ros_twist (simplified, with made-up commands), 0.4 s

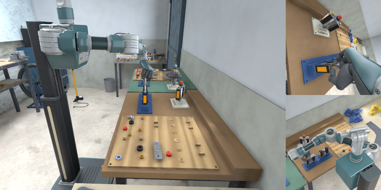R 445 181 107, -25 -25 -94, 70 -71 0, 3, tips 17 34 107, 18 58 108, 6 45 63, -10 43 56, -22 41 51. Base. Camera 499 -869 440, -6 92 -38, 100 7 1

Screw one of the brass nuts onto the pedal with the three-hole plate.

twist: {linear: {x: -0.006, y: 0.000, z: -0.003}, angular: {x: 0.00, y: 0.02, z: 0.05}}
gripper: {position: 0.004}
thumb: {thumb_x: -0.008, thumb_y: -0.033, thumb_z: 0.016}
index: {index_x: -0.004, index_y: 0.029, index_z: 0.015}
middle: {middle_x: 0.000, middle_y: 0.000, middle_z: 0.000}
ring: {ring_x: 0.000, ring_y: 0.000, ring_z: 0.000}
little: {little_x: -0.002, little_y: 0.000, little_z: -0.001}
cmd_vel: {linear: {x: 0.000, y: 0.000}, angular: {z: 0.000}}
